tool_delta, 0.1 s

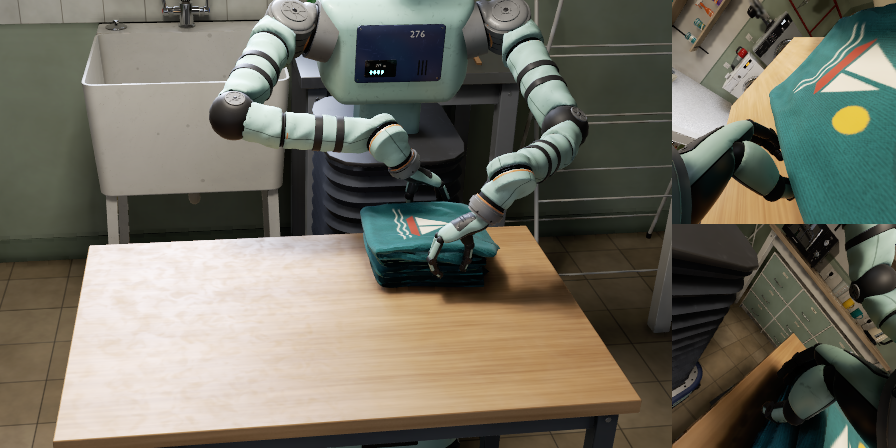R 195 883 1768, 0 100 0, 97 0 24, 35, tips 13 16 104, 18 63 105, 3 63 105. L 225 885 1550, 1 100 0, 96 -1 28, 35, tips 13 -15 104, 18 -63 105, 4 -63 105. Base. Camera 941, 1 46 89, 100 -2 0

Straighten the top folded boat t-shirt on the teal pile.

R497500497500500500501t500500500i500500500m500500500 L505501498500500500501t500500500i500500500m500500500 B500500500
